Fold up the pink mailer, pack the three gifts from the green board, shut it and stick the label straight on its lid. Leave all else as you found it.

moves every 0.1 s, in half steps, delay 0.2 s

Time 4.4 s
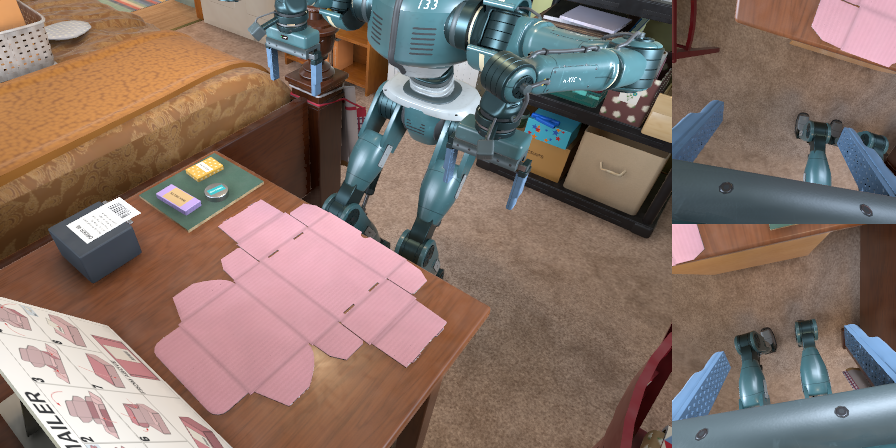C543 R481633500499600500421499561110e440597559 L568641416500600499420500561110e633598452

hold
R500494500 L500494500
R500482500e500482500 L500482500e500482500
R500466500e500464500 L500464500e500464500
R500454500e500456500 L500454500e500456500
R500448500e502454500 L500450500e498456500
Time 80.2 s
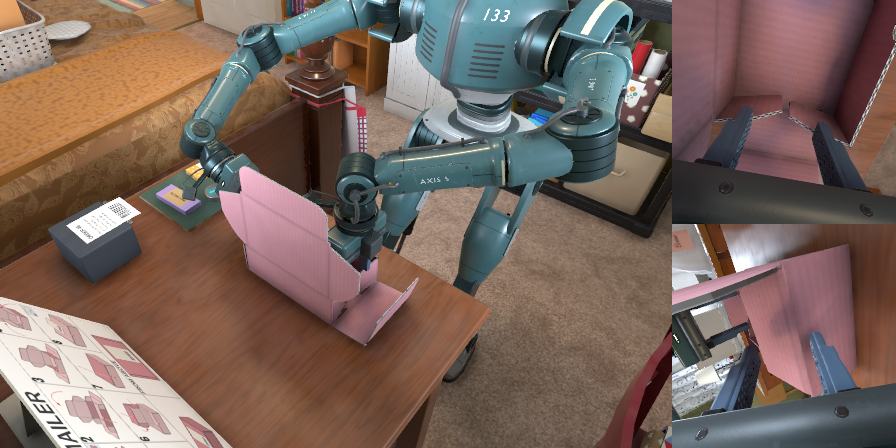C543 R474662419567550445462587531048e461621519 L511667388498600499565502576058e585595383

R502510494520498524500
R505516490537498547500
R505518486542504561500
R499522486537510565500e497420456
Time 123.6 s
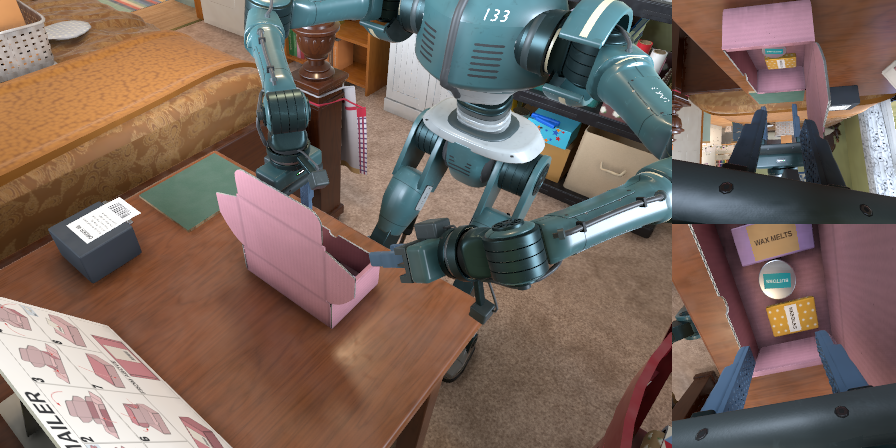C543 R483650411500600500435500424059e470588485 L521634372439556556424477439033e621598376

R414444518482500471500 L456470495547490519500e461562513
R416456496480500470497 L458472495545490519500e461558515
R424478474484500477500 L462476495541490517500e463556517
R437498459489500483497 L468478496535492515500e467550520
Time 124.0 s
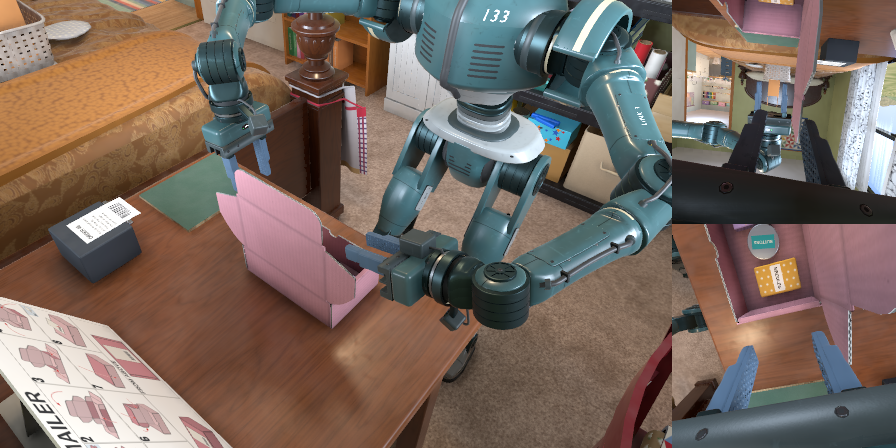C543 R465637420515598489436501423053e462586501 L511627371428525565431490428033e612612378

R466506469495500492500 L482488497521496510500
R491504489498500500497
hold
R500500500500502500497
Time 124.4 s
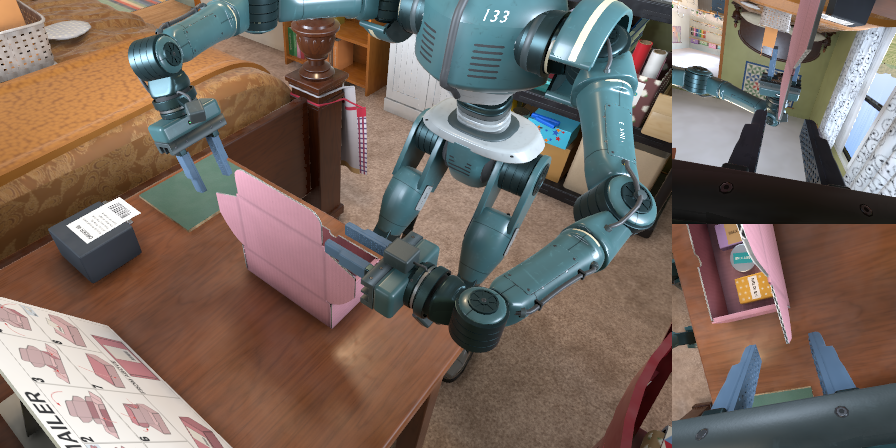C543 R451634414528594480436503423047e465589494 L505623370423500564436502424033e605621382

hold
R500500500500500500497
hold
R502504498500500502495 L496500504
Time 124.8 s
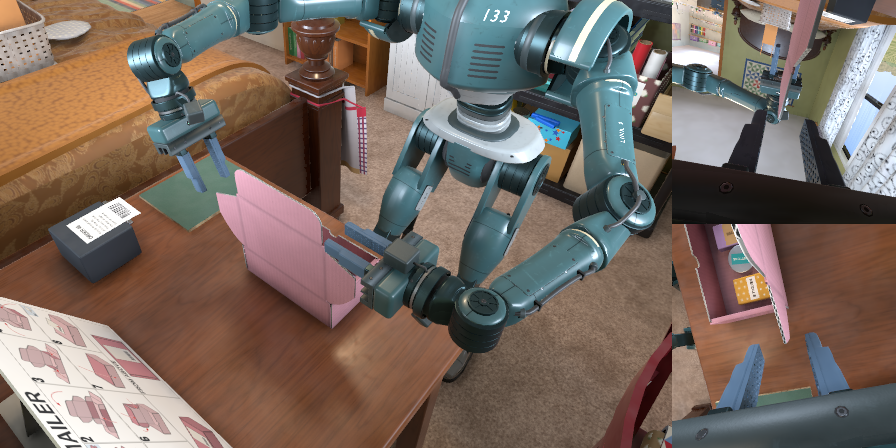C543 R451634414528594480436503424041e465589494 L505623370423500564436502423033e605622382

R508524495 L481500515
R513544493 L466500526e479516511
R513552493 L462500529e475522514
R513548493 L464500527e475520514
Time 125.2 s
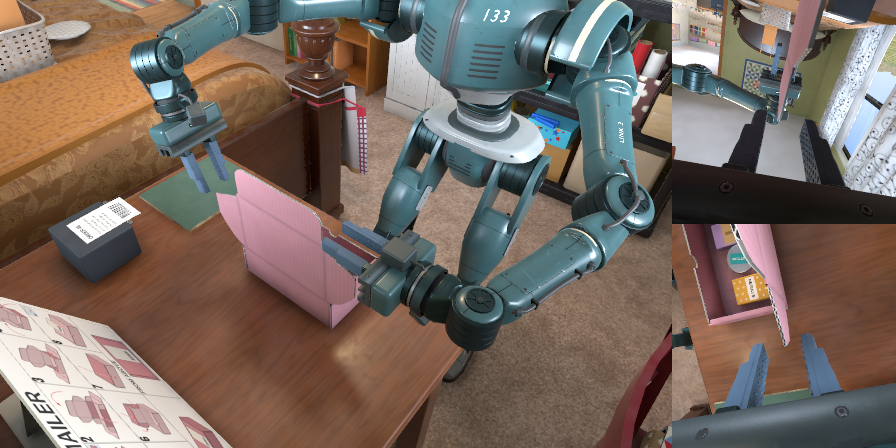C543 R452636414527594480436502423033e465590494 L503623371423500564436502423033e605622382

R510532495 L474500520e483514511
R506516496 L485500511e490506505
R502506498 Le498504504
hold
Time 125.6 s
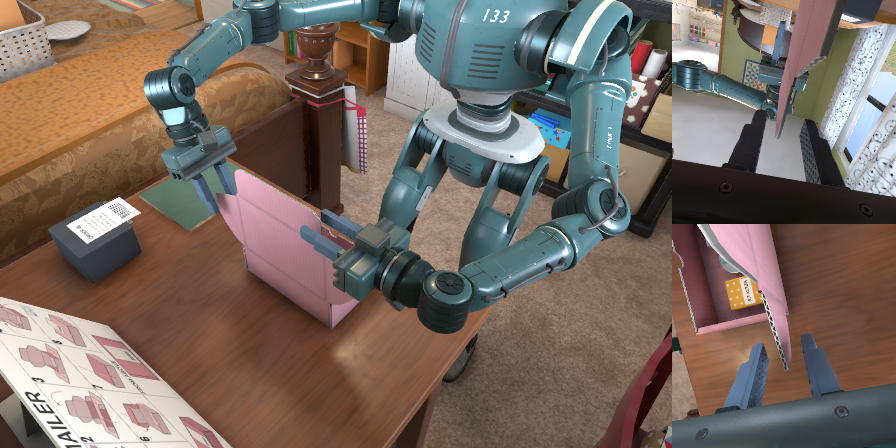C543 R454646412527594480436502423033e465595494 L495623377423500564436502423033e599626385

hold
R500500500498500500495 L500500500500500500495
hold
R500500500500500500495
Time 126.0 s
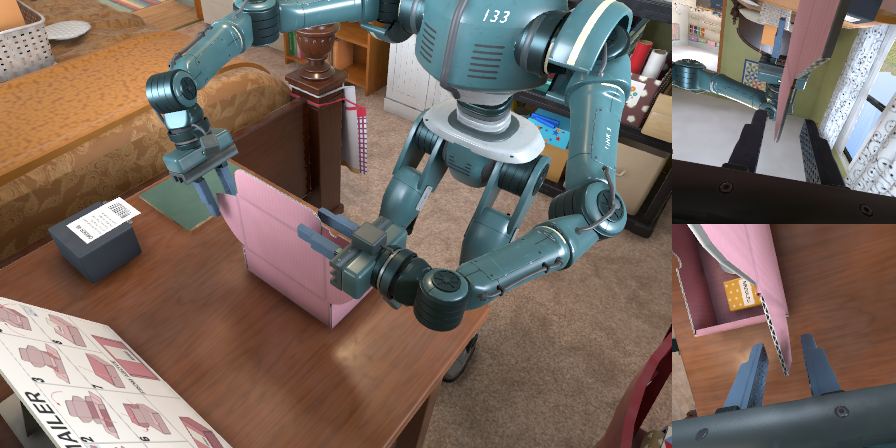C543 R455647412527594480436502423033e465595494 L495623377423500564436502423033e599626385

R500500500500500500495 L500500500500500500495
hold
R500500500500500500495 L500500500500500500495
R500500500
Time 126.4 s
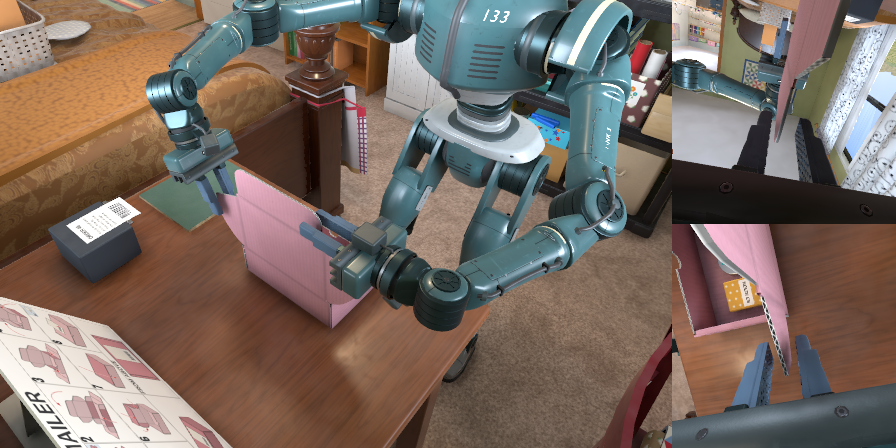C543 R455647412527594479436502423023e464595494 L495623377423500564436502423023e599626385

R500500500500500500495 L500500500500500500495
hold
R500500500500500500496 L500500500500500500496
hold
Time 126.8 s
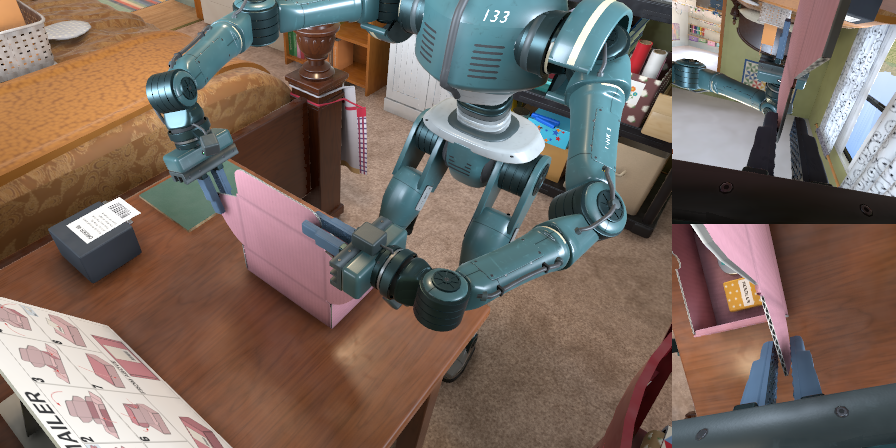C543 R455647412527594479436502423013e464595494 L495623377423500564436502423013e599626385

R500500500500500500497 L500500500500500500497
hold
L500500500500500500497
hold
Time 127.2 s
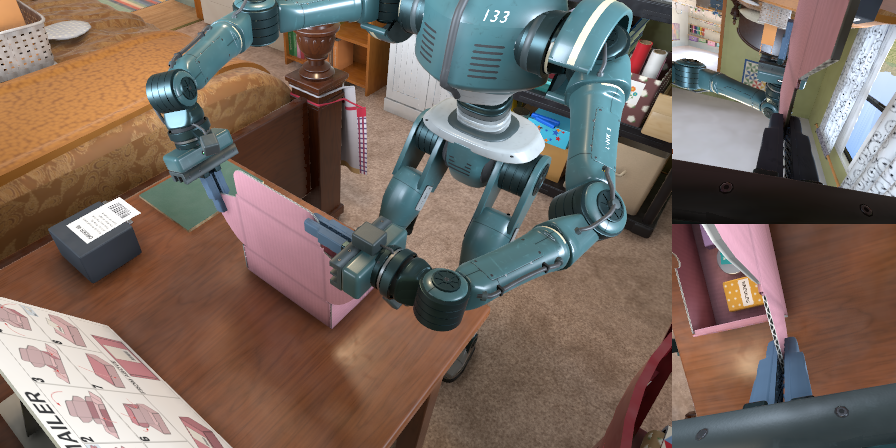C543 R455647412527594479436502424003e464595494 L495623377423500564436502423003e599626385

R500500500500500500497
L500500500500498500505
hold
R500500500500498500505
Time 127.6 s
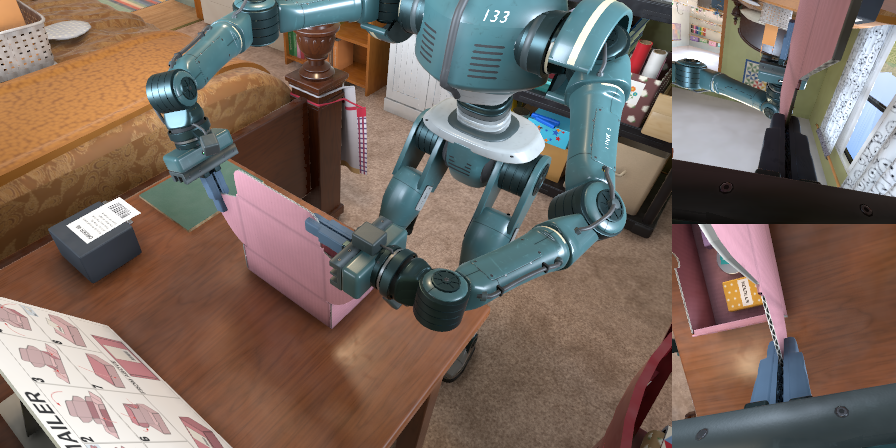C543 R455647412527594479436501424002e464595494 L495623377424500565435502424002e599626385

hold
hold
hold
hold
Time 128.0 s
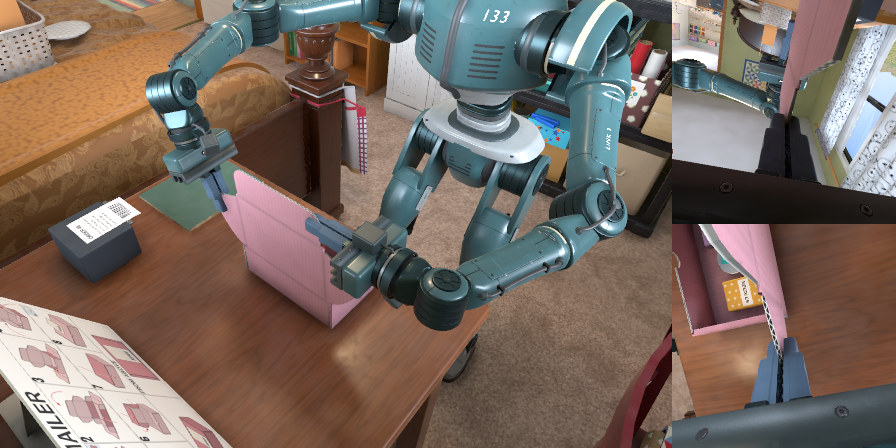C543 R455647412527594479436501423003e465596494 L495623378423500564436502423002e599626385

L504500504481500515500
L509502513462500531500
L515506517447498544500
L519510521434498555500
R502500500502500498500 L519518521425500563500e523530512
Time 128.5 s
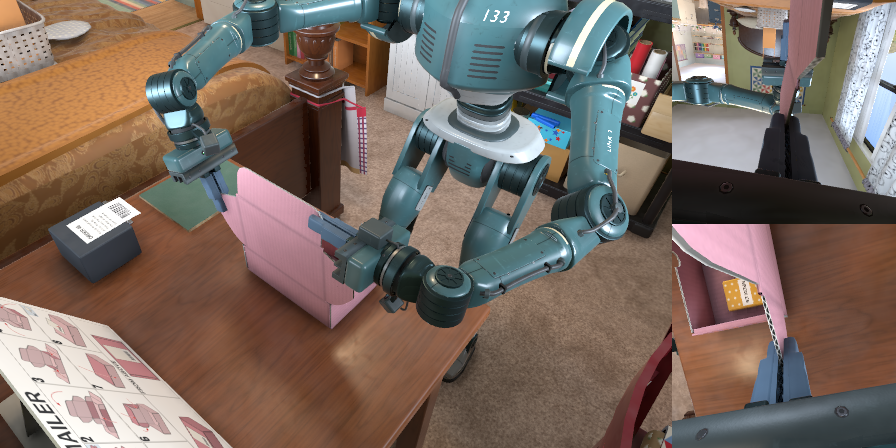C543 R454647412527594479436501423003e464596494 L496623379423500564437478425002e600628385

L517524519421500567500e519530513
L513530517419500566500
L509534513417498568500
L504536506419498568500
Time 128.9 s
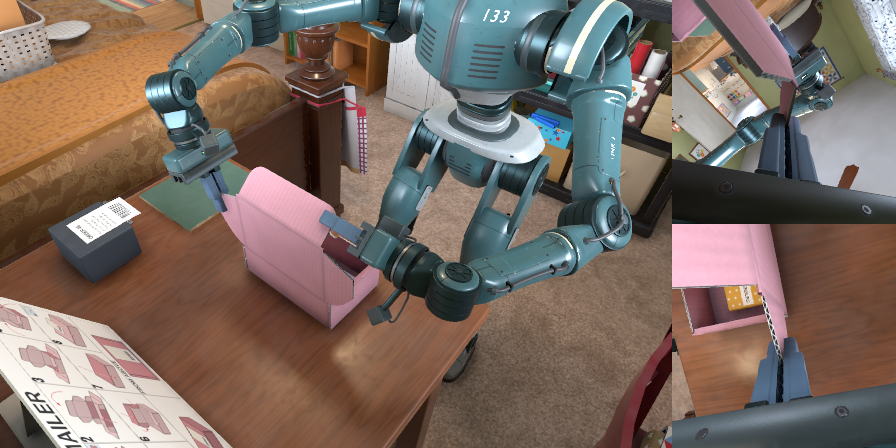C543 R455647412527594479436502423003e465595494 L500627384424500564463418456002e606635388

L500536500419498568500
L494536496417498568500e485518517
L491534491419498566500e479510513
L487528487425498563500e473506512
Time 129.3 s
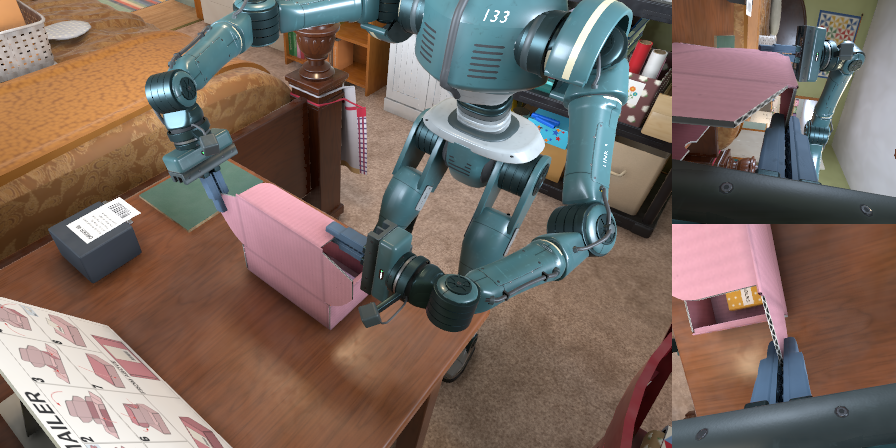C543 R455647412527594479436502423003e465595494 L502635385424500565512402515002e605642393

L485522487434498555500e471502510
L489512489453498539500e480500505
L494502496481498517530
L502490504517500487500
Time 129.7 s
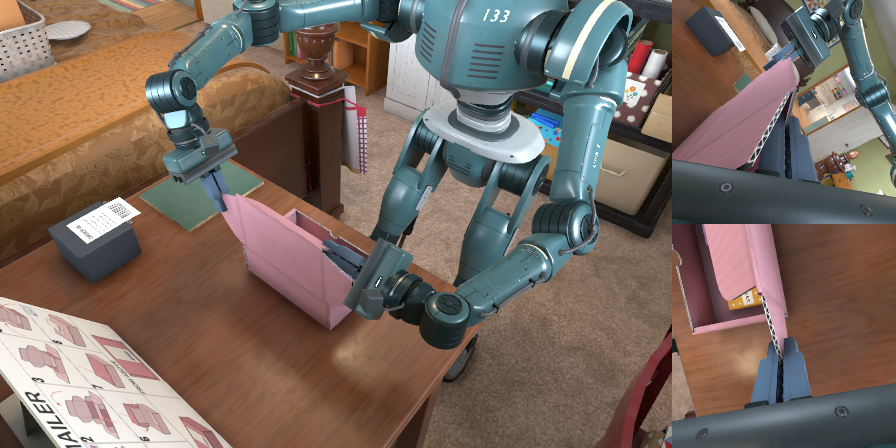C543 R455647412527594479436502423003e465595494 L499641382424500564549436559002e600643395

L509482513551500458500
R500500500 L515478513570500441500
L520472507579500435500e537492485
L525468492577500435500e536480477
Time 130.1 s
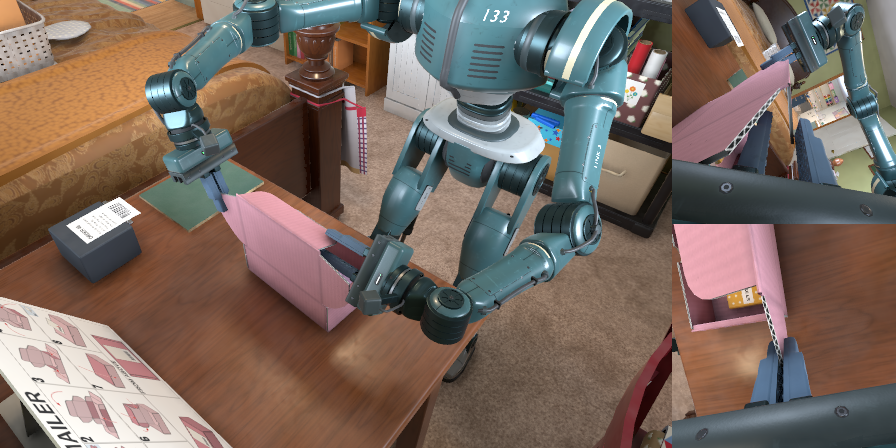C543 R455647412527594479436502423003e465595494 L500639384423500564536418544028e601643395

L530468478566500443500e530472474
L530474472516502467500e520464473
L528480468465506491500
L527484464436512503500
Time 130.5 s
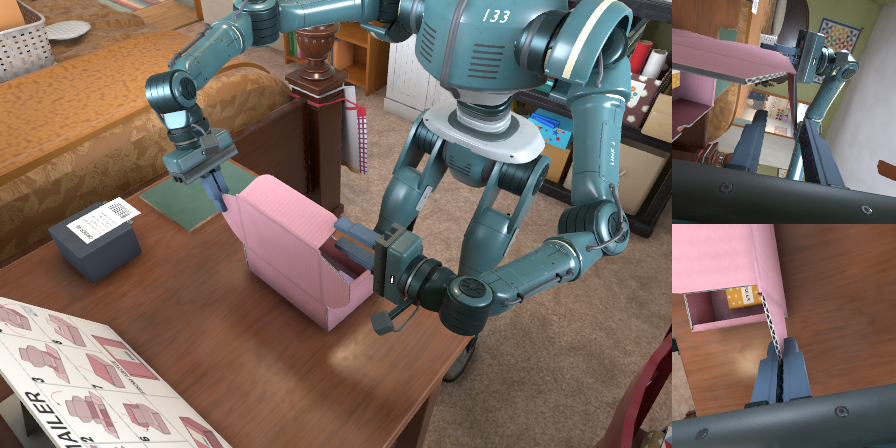C543 R455647412527594480436502423003e465595494 L506632381423502564495400497032e608640391

L525488462423518507500
L516494469421524506500
L508500474423528505500
L502504478426532503500
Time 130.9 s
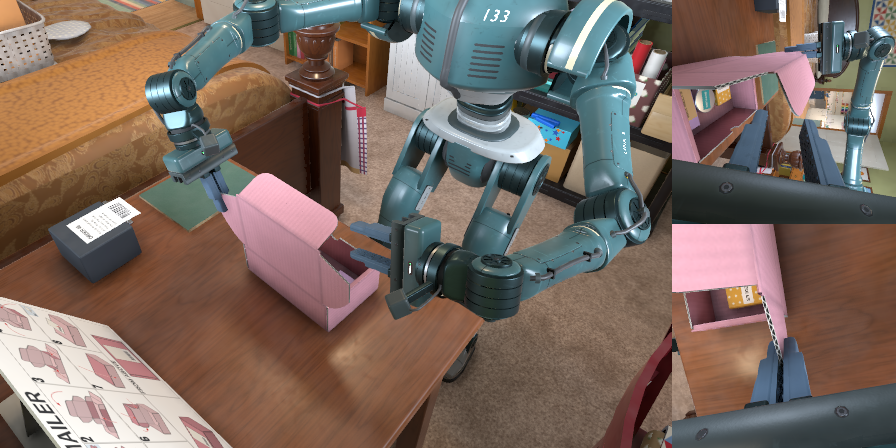C543 R455647412527594480436502423003e465595494 L511629374429529564498408539032e609629384

L501504482426536501500
L499504482430542497500
L497506480434548493500
L497508482436552491500
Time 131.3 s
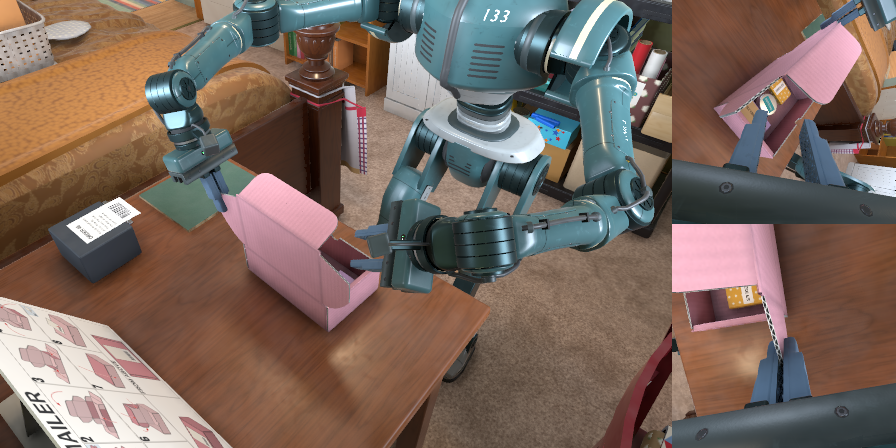C543 R455647412527594480436502423003e465595494 L512630369444566551518450585032e604618381

L497512484441554490500
L497518488449550488500e470460504
L497522492459544489500e476472504
L498516494476526494500
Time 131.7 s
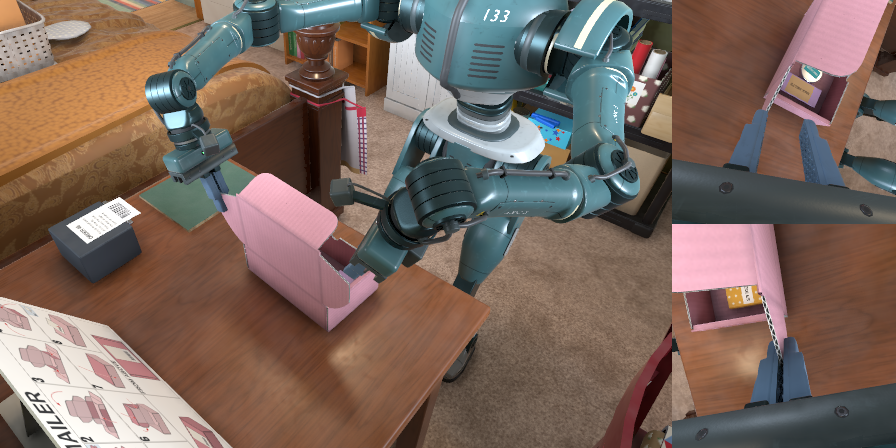C543 R455647412527594480436502423003e465595494 L512632365467589532551488585032e594607381

hold
L500500500500502500500
hold
L500500502
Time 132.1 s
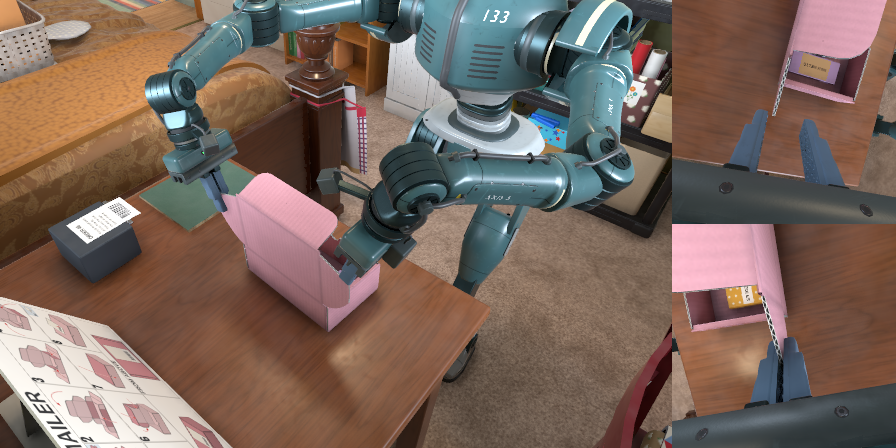C543 R455647412527594480436502423003e465596494 L511634364475594523564498577032e591604381

L500504502
L492524501500502500500
L484544503500506500500
L480554505500506500500
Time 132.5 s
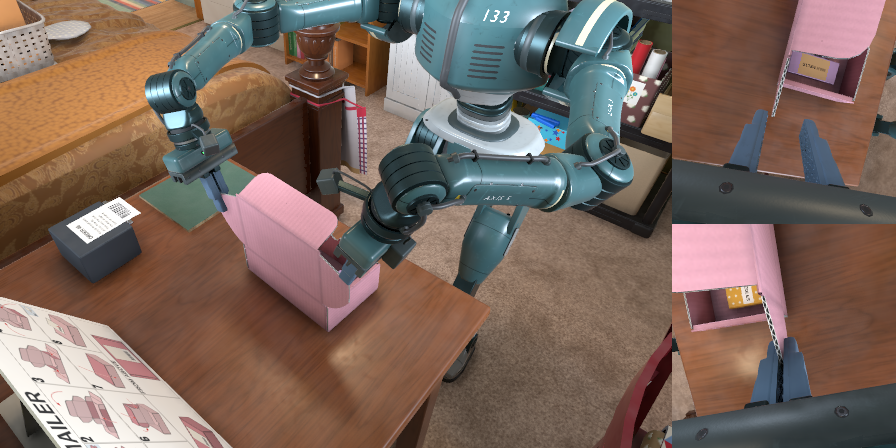C543 R455647412527594480436502423003e465596494 L511635364475594524565498576032e590604382

L480552505500506500500
L488538503
L494518504500502500500
L498506502
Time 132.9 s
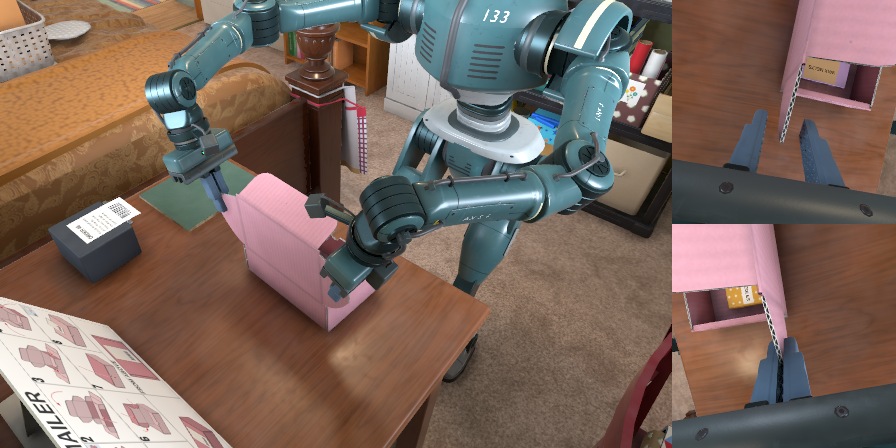C543 R455647412527594480436502423003e465596494 L507646365477594525568497573032e586608384

hold
L500500500500500500495
hold
L500500500500500500495
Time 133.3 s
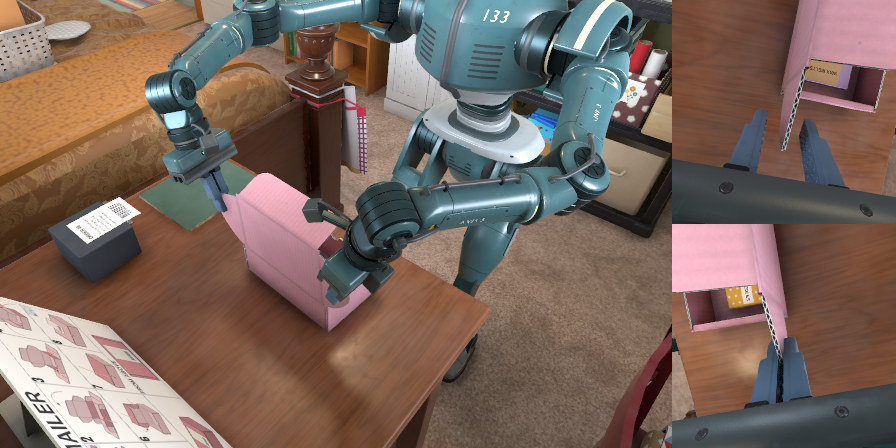C543 R455647412527594480436502423003e465596494 L506648365477594525569498573031e586609384

hold
L500500500500500500495
hold
L500500500500500500495
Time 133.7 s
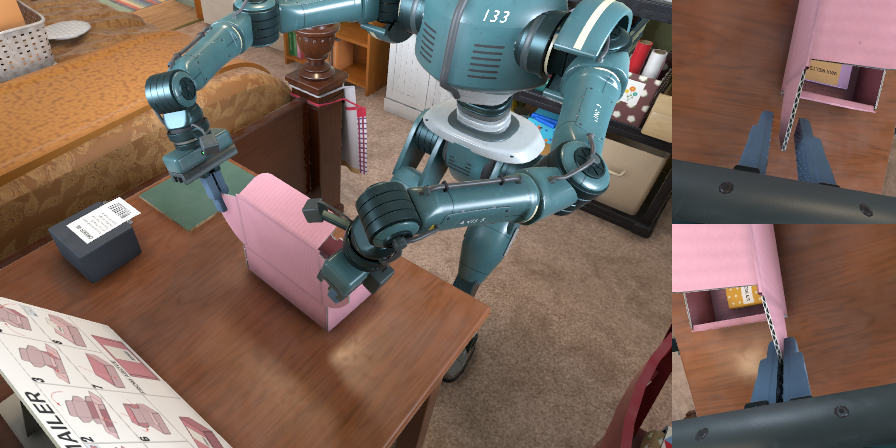C543 R455647412528594480436502423003e465596494 L506648365477594525569497573022e586609384

hold
L500500500500500500497
hold
L500500500500500500497
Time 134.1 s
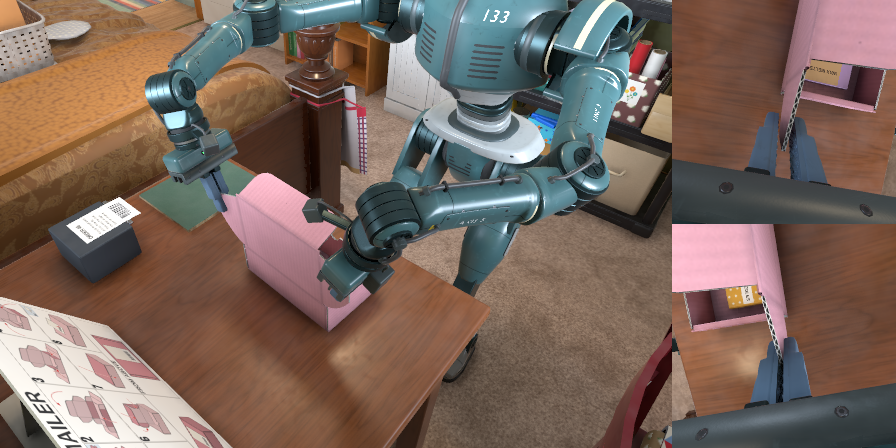C543 R455647412528594480436502423003e465596494 L506648365477594525569497573009e586609384

hold
L500500500500500500497
hold
hold
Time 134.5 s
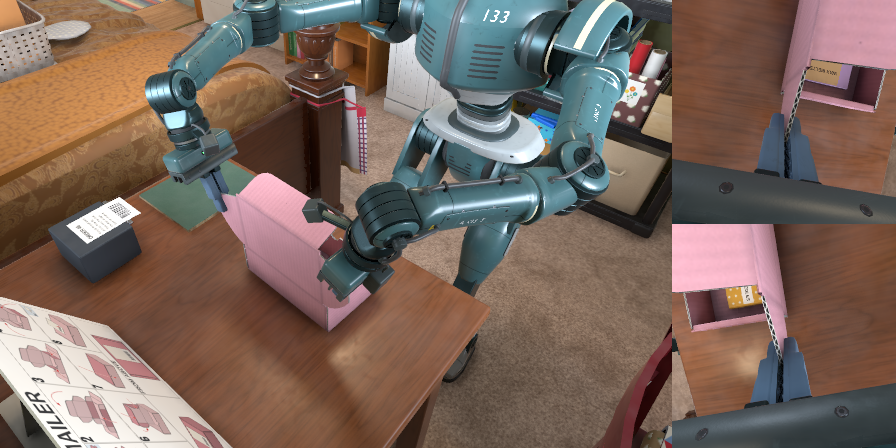C543 R455647412527594480436502423003e465596494 L506648365477594525569497573003e585609384

R509500509498526504500 L507500509496478504505
R519502519493554508500 L515500519491454507500
R526502522491566507500e468482580 L516502525491440509500
R527504518492572503500e480478561 L512504529495430508500
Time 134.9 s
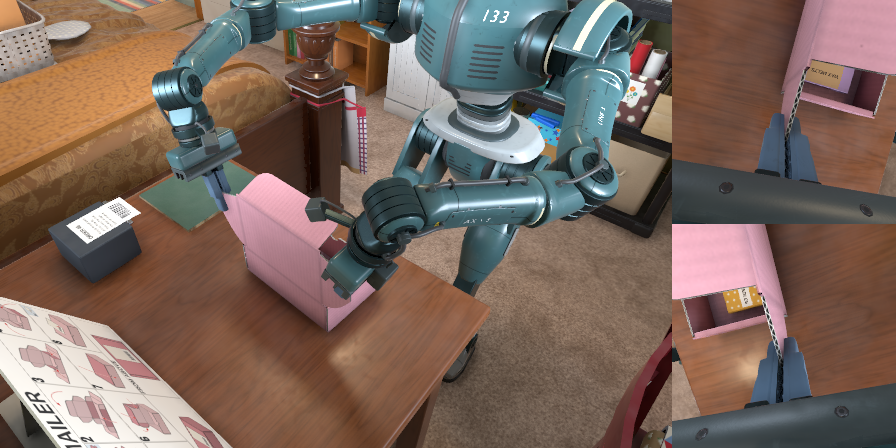C543 R456647413522594474426499433003e463595497 L507648366473594520559500580002e589610383

R529504514492578501500e489478543 L510504531499424508500e542538501
R531506510492582501500 L508504533499420508500e524542506
R532506504492582501500 L504504532501418508500
R532506500492580499500e503500488 L498504532503418508500
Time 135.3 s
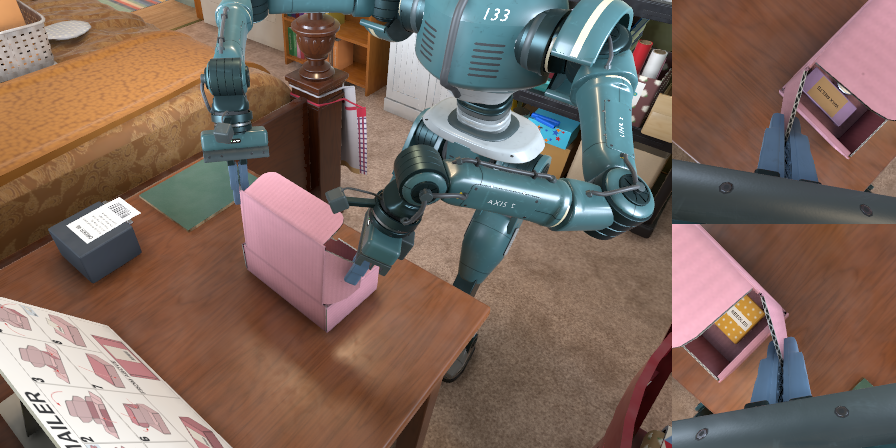C543 R462647417501592460402493483003e458591512 L510648373461592498509507599002e603618381

R532506496490584499500e506532468 L492504531503416510500
R531506492486584499500e509556461 L490506529501418512500e481512509
R527508490482578501500e513546455 L488508527499424516500e460526523
R523510494477562506500 L492512524494438522500e470538526
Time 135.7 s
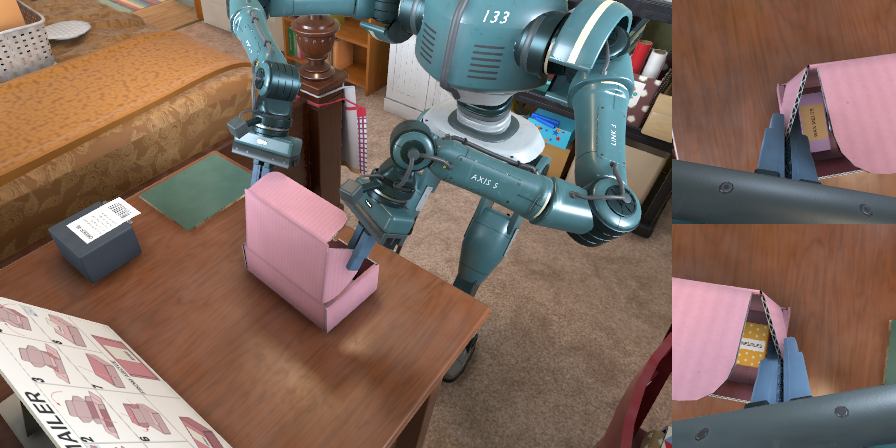C543 R470648417476589460411496545003e458592510 L510649380462589473448504585002e602624383

R518520505469536518500 L503520520482464529500
R515526513464512529500 L513526517470488532500
R513530517463500535500 L517532515464500533500
R509532517465496538500 L517532511460506531500
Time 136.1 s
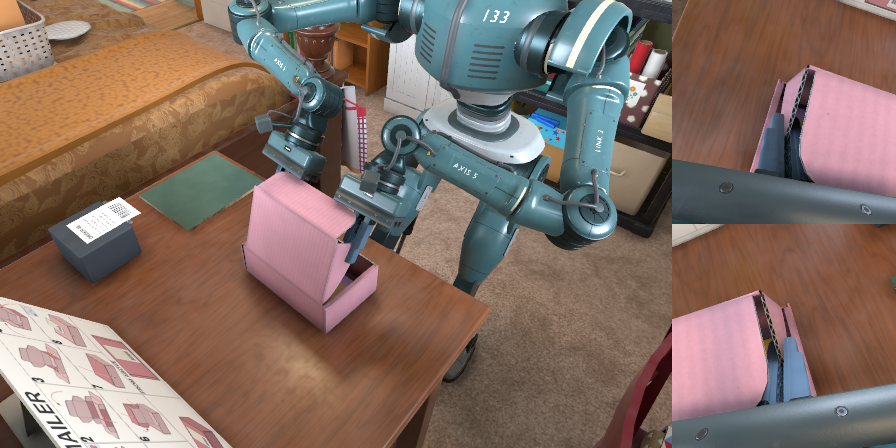C543 R475652416455577455432504574003e460600504 L509652385459577451421497561002e598630387

R505528514473492536500 L516530505462510525500
R501522512480490533500e504526504 L512524501467512518500
R497516508488492523500 L508518501475510510500
R498510504493494514500 L506510498486504505511
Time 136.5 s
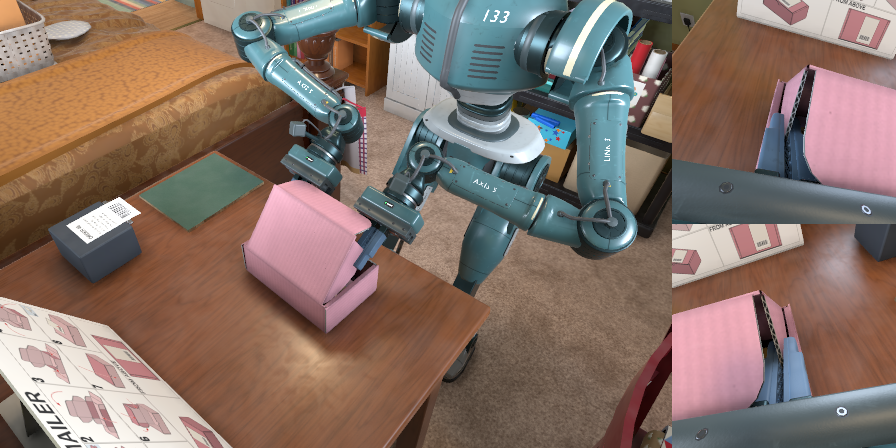C543 R477658420441549437428501569003e460609507 L512659387441549436425498567002e610638389

R498504502498498506500
L502502500498500500500
hold
L504498504
